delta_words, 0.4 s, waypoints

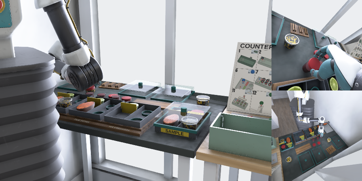R -221 368 1329, 11 99 8, 83 -14 54, 38, tips 15 21 124, 25 74 125, 5 73 125, -10 42 57, -22 41 52. Base. Camera 439, -1 28 96, 100 2 0

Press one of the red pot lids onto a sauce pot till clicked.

R left 7 down 16 tipaway 2 tipright 4 close 16t505547478i496473492m500475490r500501499l500500499 B500500500
